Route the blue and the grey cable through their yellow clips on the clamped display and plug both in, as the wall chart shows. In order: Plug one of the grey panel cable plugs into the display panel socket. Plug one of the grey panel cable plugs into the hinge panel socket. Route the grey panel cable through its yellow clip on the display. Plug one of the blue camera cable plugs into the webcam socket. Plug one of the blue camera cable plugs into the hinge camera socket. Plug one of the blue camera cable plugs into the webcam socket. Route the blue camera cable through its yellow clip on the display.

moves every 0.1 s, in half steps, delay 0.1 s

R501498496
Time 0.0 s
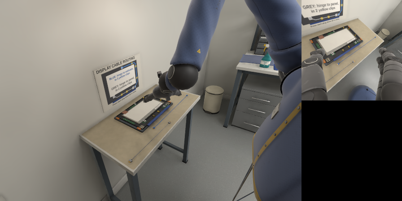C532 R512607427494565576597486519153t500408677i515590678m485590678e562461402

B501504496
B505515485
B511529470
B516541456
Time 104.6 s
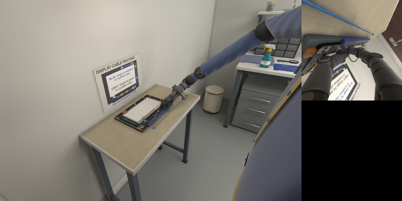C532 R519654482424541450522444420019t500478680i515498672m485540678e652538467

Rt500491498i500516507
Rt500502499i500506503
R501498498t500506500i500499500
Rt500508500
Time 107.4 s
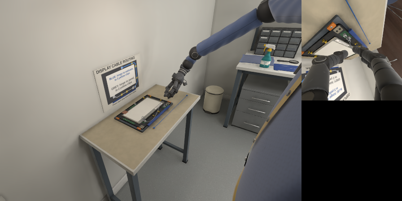C532 R526641489441565452534466412025t500478677i515511678m485540678e649515471

R476478474527482487500e469476509
R479480472527482487500e467474507
R478478474527480487500e460474508
R480480475527478487500e458480508
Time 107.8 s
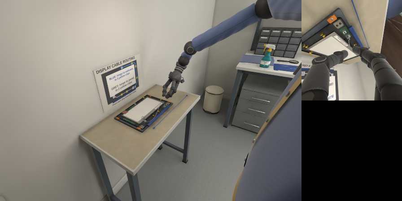C532 R522638485451576457542477412025t500478677i515511678m485540678e646510472

R480482475527480487500e460480508
R478482474527480487500
R477482472528480487500
R477484472527480487500
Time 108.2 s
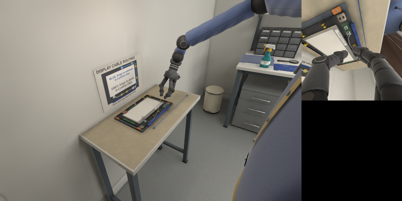C532 R518636481464587466553489416025t500478677i515511678m485540678e638505473

R476490467527482487500e448482506
R475494465527482487500e445496504
R476498463527480487500e438496504
R471498463527480487500
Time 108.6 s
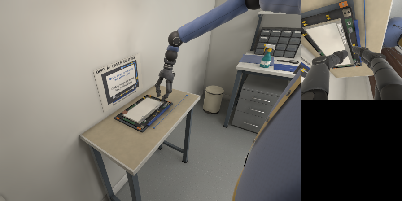C532 R514634475476595480563500423025t500478677i515511678m485540678e629500474

R470498461527480487500
R472498461526482489500
R476498463525484490500e439498498
R478500468523484490500e447512499
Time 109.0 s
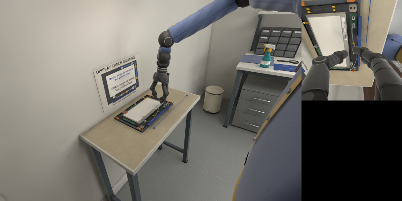C532 R508635469486599495574507433025t500478677i515511678m485540678e614496474

R487500478516490493500e458518499
R492496486508494495500e477506500
Re487506499
R498498495
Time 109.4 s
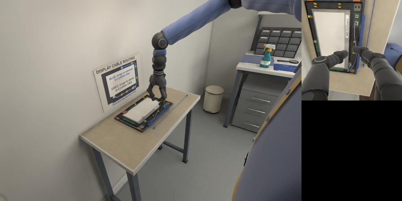C532 R505635465491599506580511441025t500478677i515511678m485540678e606498474

hold
hold
Rt500510500i500493496m500488500
Rm500485500
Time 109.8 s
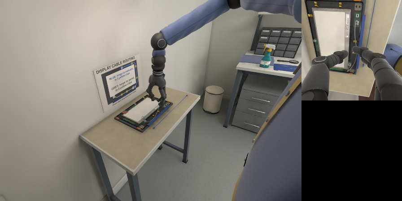C532 R505635464492599506580510441023t500479677i515510678m485539678e605498474

Rm500485500
Rm500485499
Rm500484498
Rm500484497
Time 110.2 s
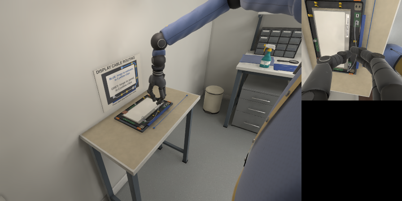C532 R505635464492599506580510441003t500488677i515504674m485522678e605498474

Rm500485496
hold
hold
hold
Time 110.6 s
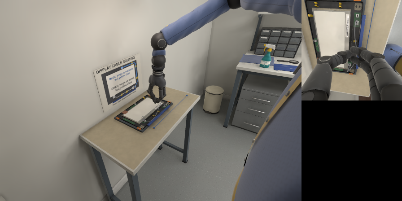C532 R505635464492599506580510441000t500488677i515504674m485506674e605498474

hold
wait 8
R492506476
R486514458
R483518450
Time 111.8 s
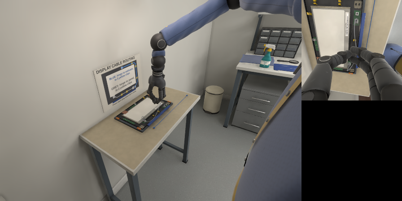C532 R504636461492599506580510441000t500488677i515504674m485505674e604498473

R484514457e471512497
R491510469e477508498
R495504481
hold
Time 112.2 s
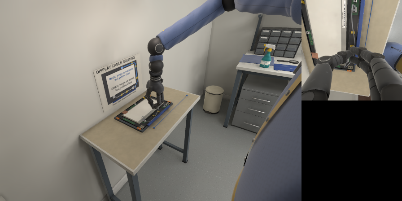C532 R501639455492599506580510441000t500488677i515504674m485505674e598500473

hold
hold
R520506527
R536516557
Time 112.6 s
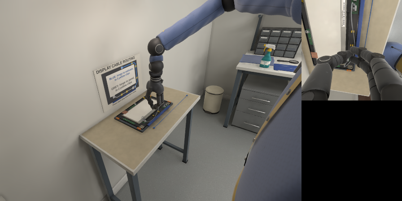C532 R501640454492599506580511441000t500488677i515504674m485505674e598501473

R544528564
R534534550
R518534524e515516501
R504526506
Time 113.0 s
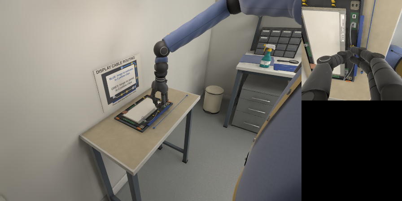C532 R509646466492599506580510441000t500488677i515504674m485505674e606504474

R499522497
R499522497
R501526496
R501522498
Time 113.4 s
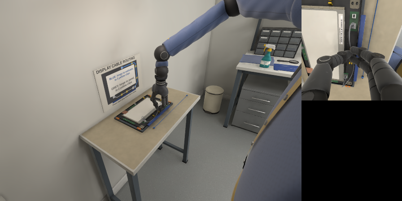C532 R509652467492599506580510441000t500488677i515504674m485505674e605507474

R497514501
R495506502
R496500500
hold
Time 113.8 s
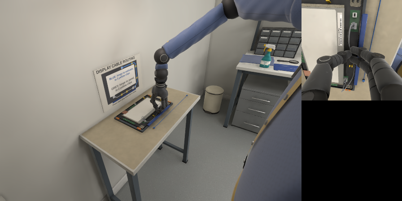C532 R508655467492599506580510441000t500488677i515504674m485505674e604509474

R499496497
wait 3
Rt500484499
Rt500482501
Rt500481501
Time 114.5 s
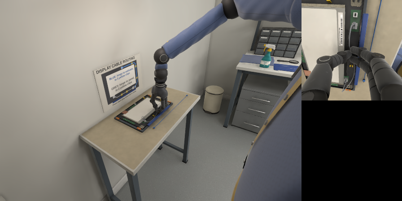C532 R508655468492599506580510441000t500485677i515504674m485505674e604509474

Rt500478501
Rt500478499
Rt500482499
hold
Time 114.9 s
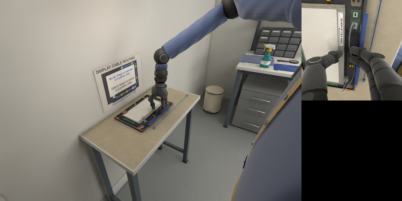C532 R508655467492599506580510441024t500458677i515504674m485505674e604509474

Rt500496500
hold
hold
R501500498
R501504498
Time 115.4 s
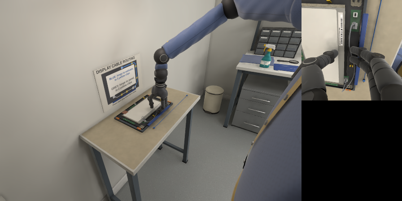C532 R508655468492599506580510441034t500448677i515504674m485505674e604509474

R500506496
R499506497
hold
hold
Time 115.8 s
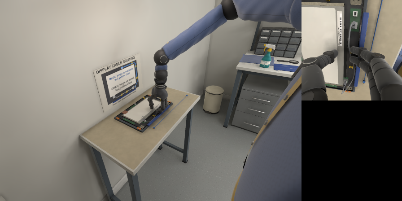C532 R508657468492599506580510441034t500448677i515504674m485505674e603510474

hold
R500478496
R500460494
R500450494
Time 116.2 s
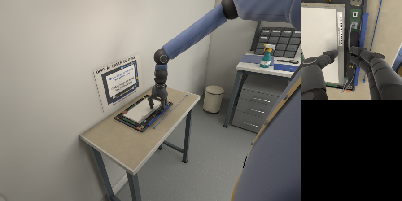C532 R508655467492599506580511441034t500448677i515504674m485505674e604510474

R503452493
R500454494
R498460493
R500472494e498486499
